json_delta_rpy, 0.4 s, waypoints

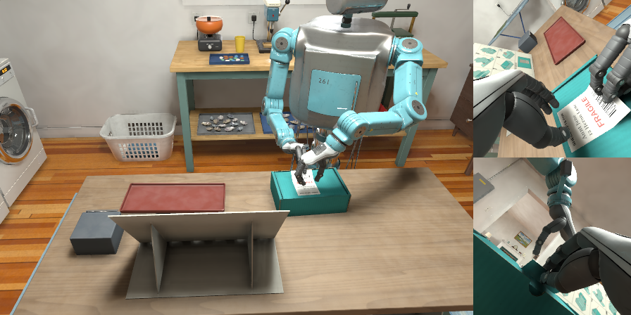R 545 -24 879, 76 40 -51, 46 24 86, 0, tips 16 42 124, 21 53 125, 5 54 125. L 620 14 911, 2 1 -100, -54 84 0, 34, tips 15 -22 124, 22 -71 125, 4 -71 125. Base. Camera 1506 111 1592, -76 -31 -57, -37 93 0

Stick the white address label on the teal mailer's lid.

{"right": {"position": {"x": -0.1, "y": 0.6, "z": 0.6}, "rotation": {"roll": -0.1, "pitch": 0.0, "yaw": 0.0}, "thumb": {"thumb_x": 0.7, "thumb_y": 7.1, "thumb_z": -2.3}, "index": {"index_x": -0.9, "index_y": -4.8, "index_z": -2.1}, "middle": {"middle_x": -0.7, "middle_y": -1.9, "middle_z": -1.1}}, "left": {"position": {"x": -1.5, "y": 0.3, "z": -40.1}, "rotation": {"roll": -0.1, "pitch": -0.6, "yaw": 0.2}, "thumb": {"thumb_x": 0.1, "thumb_y": -0.3, "thumb_z": 0.1}, "index": {"index_x": 0.0, "index_y": -0.7, "index_z": 0.1}}, "base": {"forward": 0.0, "left": -0.1, "turn_left": 0.0}}
